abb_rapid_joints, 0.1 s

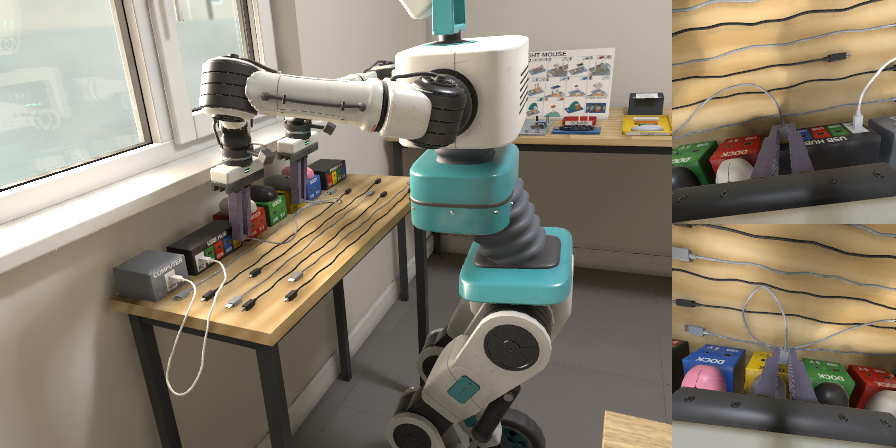R joints 86 31 -89 97 -100 87 -110, 498 -121 42, 12 -1 -99, 7 100 0, 15. L joints 105 29 -115 93 96 -68 58, 517 134 42, 12 -1 -99, 7 100 0, 15. Torso joints 299. Base. Camera -148 1071 471, 39 -85 -36, -92 -38 -9
T_ROB_R: MoveAbsJ [85.7,31.0,-88.7,96.9,-100.3,87.1,-110.1], vmax, fine, tool0;
T_ROB_R: g_MoveTo 14.8;
T_ROB_L: MoveAbsJ [104.9,28.8,-114.8,93.5,96.1,-68.4,58.0], vmax, fine, tool0;
T_ROB_L: g_MoveTo 14.8;
Set_torso [298.5];
Set_base [0.0,0.0,0.0];

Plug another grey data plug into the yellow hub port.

T_ROB_R: MoveAbsJ [85.8,31.1,-88.7,97.3,-100.2,87.4,-109.7], vmax, fine, tool0;
T_ROB_R: g_MoveTo 0.0;
T_ROB_L: MoveAbsJ [105.0,28.7,-114.8,93.6,96.4,-68.7,58.0], vmax, fine, tool0;
T_ROB_L: g_MoveTo 29.8;
Set_base [-0.1,0.0,0.0];
